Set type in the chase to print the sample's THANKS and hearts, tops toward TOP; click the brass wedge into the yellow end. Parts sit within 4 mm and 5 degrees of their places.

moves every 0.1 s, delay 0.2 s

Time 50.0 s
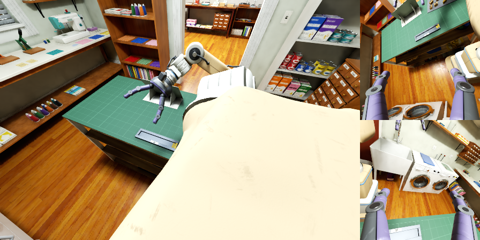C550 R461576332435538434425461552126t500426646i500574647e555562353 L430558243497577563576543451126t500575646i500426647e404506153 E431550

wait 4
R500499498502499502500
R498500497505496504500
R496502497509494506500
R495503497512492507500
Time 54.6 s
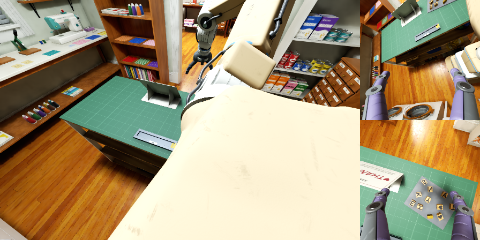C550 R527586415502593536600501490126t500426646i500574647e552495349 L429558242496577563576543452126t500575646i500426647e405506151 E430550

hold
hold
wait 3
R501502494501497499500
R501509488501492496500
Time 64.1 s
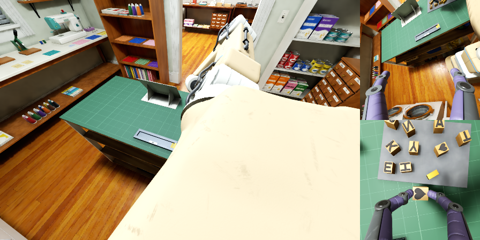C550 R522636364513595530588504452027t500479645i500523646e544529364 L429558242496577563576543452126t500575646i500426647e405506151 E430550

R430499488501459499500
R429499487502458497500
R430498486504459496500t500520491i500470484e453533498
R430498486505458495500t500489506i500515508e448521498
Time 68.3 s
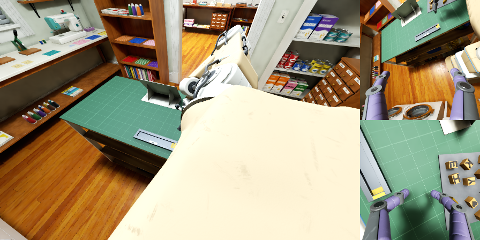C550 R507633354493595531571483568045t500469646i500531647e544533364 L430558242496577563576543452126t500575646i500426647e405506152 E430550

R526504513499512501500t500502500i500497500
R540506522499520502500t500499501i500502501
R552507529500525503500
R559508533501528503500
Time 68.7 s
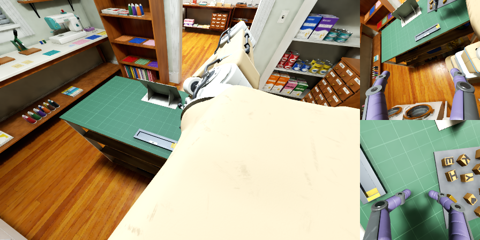C550 R510634356495595531575483565037t500472645i500526645e548529363 L430558242496577563576543452126t500575646i500426647e405506152 E430550

R561509535500529505500t500499500
R560509535498529508500
R555507532496526509500
R549505529495523508500
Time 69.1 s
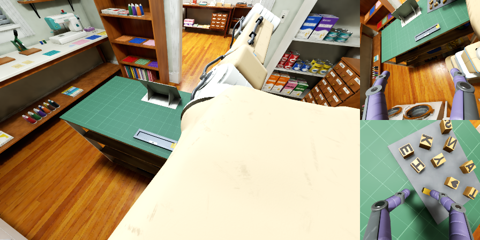C550 R535638371504595531595487528042t500470646i500529647e556519358 L429558242496577563576543452126t500575646i500426647e405506152 E430550

R533503518497516506500
R518501509499509503500
R507500502
R502499499500501500500
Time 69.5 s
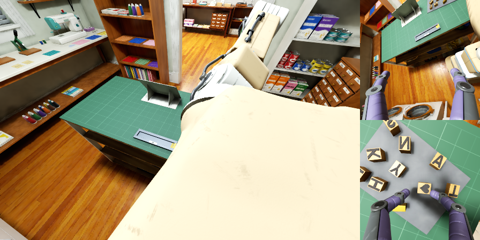C550 R554641382502597524600499496043t500470646i500529647e558518356 L429558242496577563576543452126t500575646i500426647e405507151 E430550

hold
hold
hold
hold
hold
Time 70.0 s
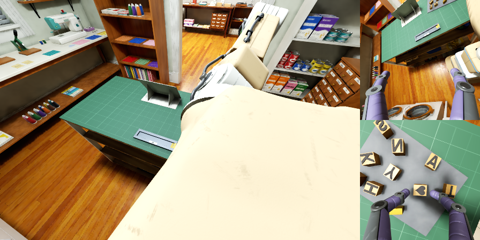C550 R556642383502597524600500493043t500470646i500529647e558518356 L429558242496577563576543452126t500575646i500426647e405507151 E430550

R500499498
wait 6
R502502499
R502505499500501500500
R501509499
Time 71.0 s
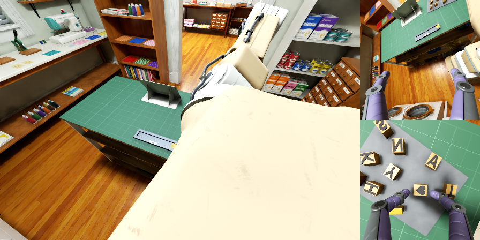C550 R556642383502597524600500493043t500470646i500529647e558518356 L429558242496577563576543452126t500575646i500426647e405507151 E430550

R501512499e499513503
R501511499e498511503
R500507499
hold
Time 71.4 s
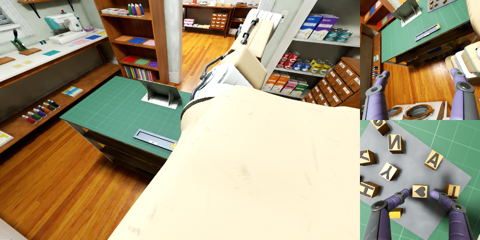C550 R556646383502597524600499492043t500470646i500529647e557522357 L429558242496577563576543452126t500575646i500426647e405507151 E430550

R501500498
hold
hold
Rt500506500i500494500
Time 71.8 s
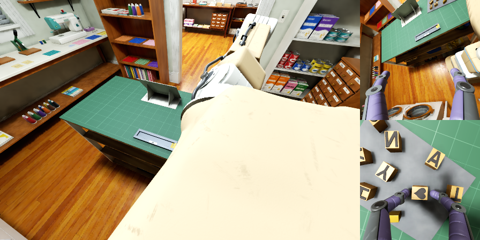C550 R556648383502597524600500492043t500470646i500529647e556524358 L429558242496577563576543452126t500575646i500426647e405506151 E430550

Rt500503499i500496499
Rt500511497i500483496
Rt500505500i500495500
Rt500499501i500501501
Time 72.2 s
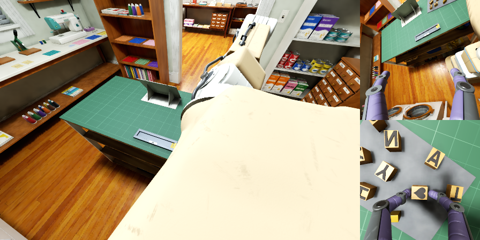C550 R556648383502597524600500492035t500474646i500525646e556524358 L429558242496577563576543452126t500575646i500426647e405506151 E430550

Rt500509498i500487496
Rt500520492i500471487
Rt500526488i500463481
Rt500525489i500465482
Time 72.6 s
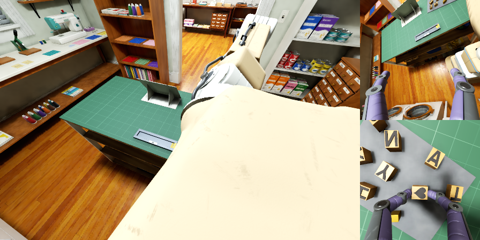C550 R556648383502597524600500492029t500476646i500522646e556524358 L429558242496577563576543452126t500575646i500426647e405506151 E430550

Rt500526489i500464482
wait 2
R500495499
R500490499
R500482498500501500500
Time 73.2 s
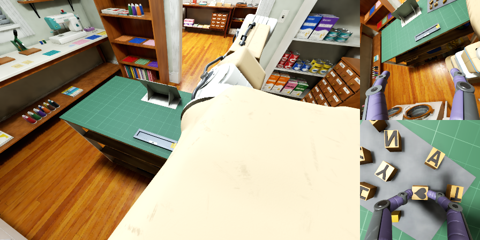C550 R556648383502597524600500492027t500478645i500521646e556524358 L429558242496577563576543452126t500575646i500426647e405506151 E430550

R497477498500502500500
R490476496500505500500
R481479494501508501500
R469486491501514501500
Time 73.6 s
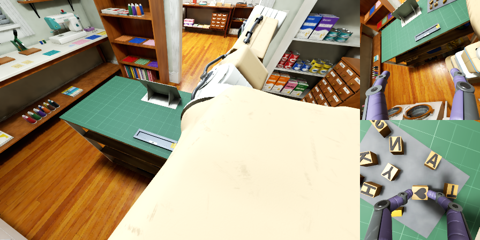C550 R556642383503597524600499491027t500478645i500521646e558518356 L429558242496577563576543452126t500575646i500426647e405506151 E430550

R458494487502519501500
R446498483503524501500
R436499481505528503500
R430499480507530507500
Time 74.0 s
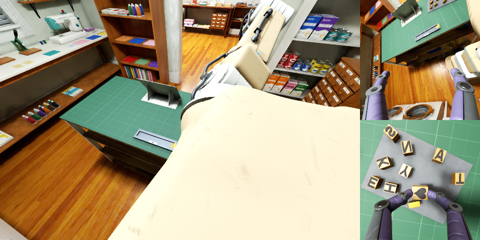C550 R544637380506597525596501472027t500478645i500521646e558516355 L429558242496577563576543452126t500575646i500426647e405506151 E430550

R427499478508531511500
R426499478507531513500
R427499478505531514500
R435499481503528511500e440542507
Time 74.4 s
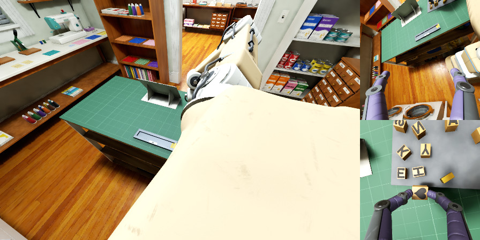C550 R516637372508595529576513437027t500478645i500521646e547530363 L429558242496577563576543452126t500575646i500426647e405506151 E430550

R443500482501525508500e436525503
R444500482500524505500e426507500
R442499483498526500500e416495492
R439497484497528496500e413488483
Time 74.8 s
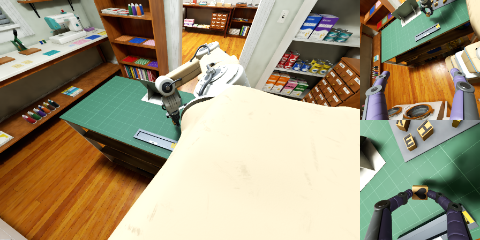C550 R488637364505595531542526413027t500478645i500521646e524546367 L430558242496577563576543452126t500575646i500426647e405506151 E430550

R435497483494530495500e416485473
R434498482492531495500e422487463
R440501483492528497500e433491458
R447504486493524499500e445501456
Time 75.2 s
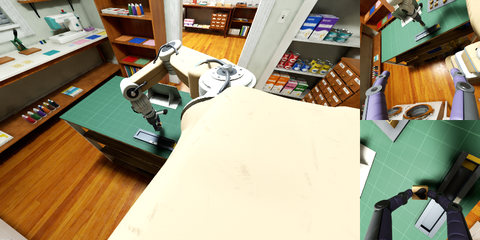C550 R463637357519596522505521402027t500478645i500521646e490542361 L430558242496577563577543452126t500575646i500426647e406506152 E430550

R461506490496518501500
R474508492498513501500
R486507495500507501500
R494505497
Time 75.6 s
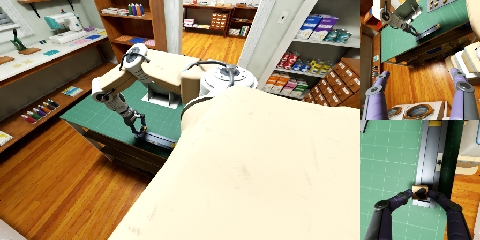C550 R442639352527596504472512405027t500478645i500521646e468542344 L430558242496577563576543452126t500575646i500426647e406506152 E430550

R499502499500501501500
R502500499
hold
hold
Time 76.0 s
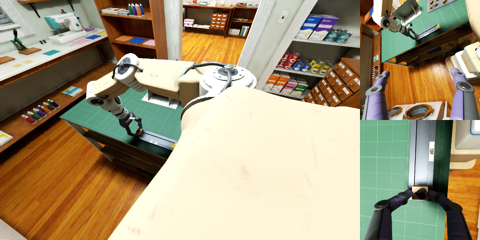C550 R437642350526596502465512407027t500478645i500521646e463545339 L430558242496577563576543452126t500575646i500426647e406506152 E430550

hold
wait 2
R503498499
hold
R503498499
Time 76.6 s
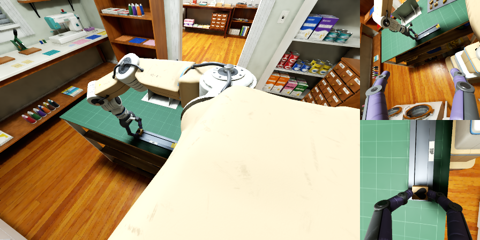C550 R437642350526597502465511407027t500478645i500521646e464545339 L430558242496577563576543452126t500575646i500426647e406506152 E430550

hold
hold
hold
hold
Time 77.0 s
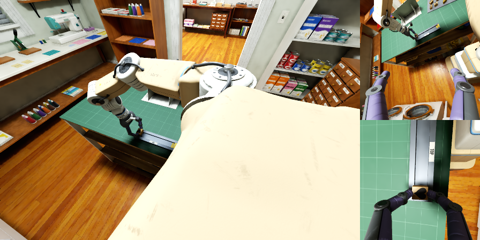C550 R437642351526597502465511407027t500478645i500521646e464545339 L430558242496577563576543452126t500575646i500426647e406506152 E430550

hold
R502499499
R501501499
R501503499
R501504499
R502504500
R502504500
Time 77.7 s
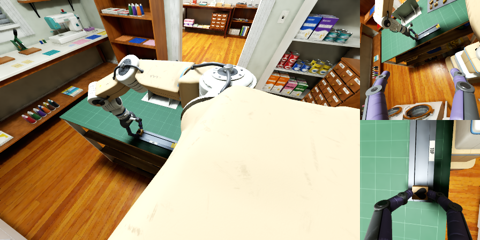C550 R437643351526597502465511407027t500478645i500521646e464546339 L430558242496577563576543452126t500575646i500426647e406506152 E430550

R502504499
R501502497
R500500496
R501499497498500501500
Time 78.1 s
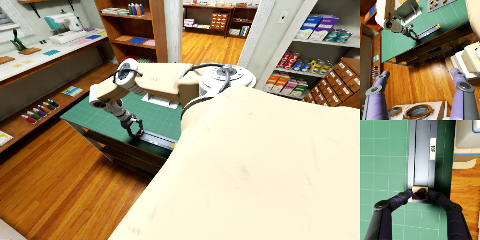C550 R437646351526596502465511407027t500478645i500521646e463548337 L430558242496577563576543452126t500575646i500426647e406506152 E430550

R502500499495500502500
R501501500492500503500
R501502501492500503500
R501503501494500502500
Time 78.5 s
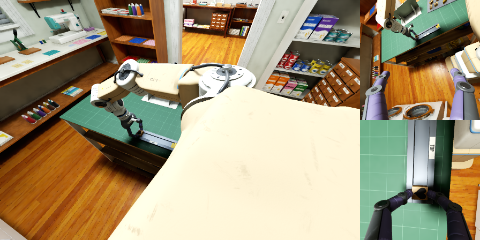C550 R437646351525597498465507407027t500477645i500521645e463549337 L430558242496577563576543452126t500575646i500426647e406506152 E430550

R502503500
hold
hold
hold
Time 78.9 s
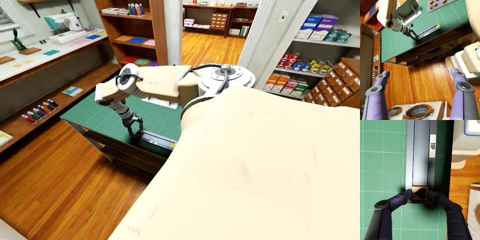C550 R437648351523597491465499406027t500478645i500521646e463551336 L430558242496577563576543452126t500575646i500426647e406506152 E430550

Rt500522491i500468485
R502498499t500509497i500486495
Rt500499500i500501500
Rt500497500i500503500
Rt500495500i500504500
Ri500503500
R503498498
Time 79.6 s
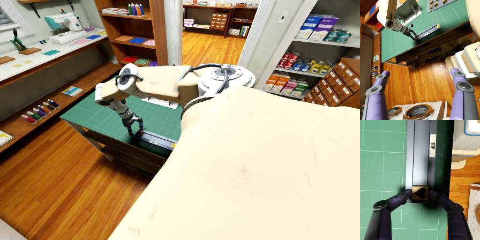C550 R436648352523597491465499406031t500476645i500524646e463551336 L430558242496577563576543452126t500575646i500426647e406506152 E430550

Rt500498500
R503495498
R503490499
R504483499i500502500
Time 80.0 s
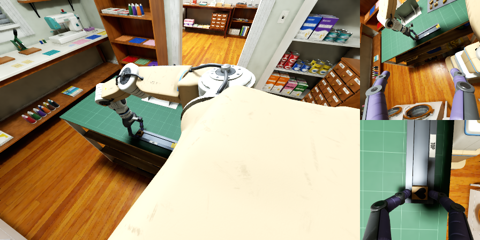C550 R437648351523597491465499406038t500472645i500526646e463551336 L430558242496577563576543452126t500575646i500426647e406506152 E430550

R506478499t500500501
R510476500t500499501i500503501
R517478501501499499500
R527485504502499499500
